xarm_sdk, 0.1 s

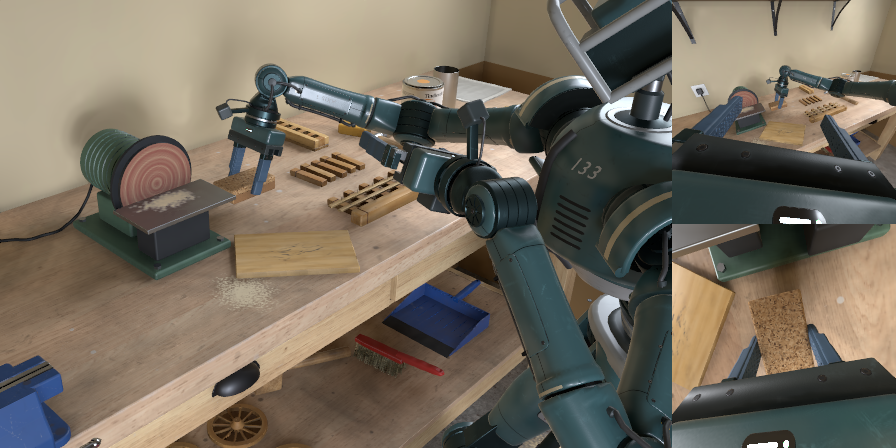R 618 -388 66, 25 23 -94, 70 -72 1, 61. L 370 75 333, 37 -93 -7, -89 -33 -31, 110. Camera 511 986 711, -5 -88 -47, -100 4 3
right.set_servo_cartesian([617.5, -387.7, 65.5, 179.5, -20.1, 44.3])
right.set_gripper_position(473)
left.set_servo_cartesian([369.9, 74.8, 332.9, -102.5, -71.3, -146.7])
left.set_gripper_position(850)

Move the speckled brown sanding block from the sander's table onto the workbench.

right.set_servo_cartesian([604.5, -409.9, 49.8, 179.6, -20.1, 38.7])
right.set_gripper_position(410)
left.set_servo_cartesian([369.9, 74.7, 332.9, -102.5, -71.3, -146.6])
